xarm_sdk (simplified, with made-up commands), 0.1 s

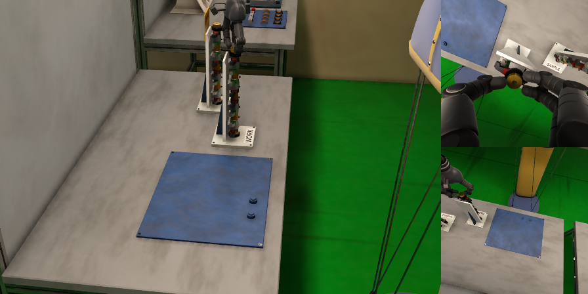R 640 -494 340, 0 0 -100, 24 -97 0, 27, tips 0 -26 159, 15 24 161, -15 24 160. Base. Camera 666 1321 1022, 1 -86 -51, -100 -1 0
arm.set_servo_cartesian([639.7, -494.5, 339.7, 179.9, 0.1, 13.9])
arm.set_gripper_position(152)
arm.move_thumb(0.0, -25.6, 158.8)
arm.move_index(15.2, 24.1, 160.6)
arm.move_middle(-15.2, 24.2, 160.4)
base.move(0.0, 0.0, 0.0)

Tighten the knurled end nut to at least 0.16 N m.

arm.set_servo_cartesian([639.7, -494.5, 339.8, 180.0, 0.1, 13.8])
arm.set_gripper_position(141)
arm.move_thumb(0.0, -23.0, 158.8)
arm.move_index(15.2, 21.1, 160.6)
arm.move_middle(-15.2, 21.7, 160.3)
